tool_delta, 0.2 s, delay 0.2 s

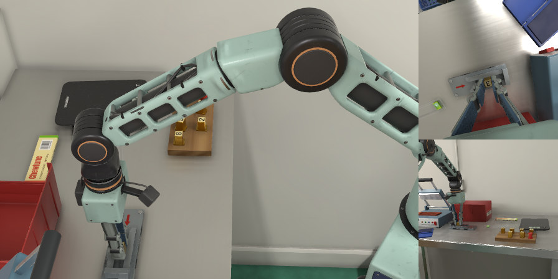R -179 884 655, 2 100 1, -5 1 -100, 19. Camera 1829, -1 68 73, 100 1 0

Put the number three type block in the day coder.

R500508501500500500490
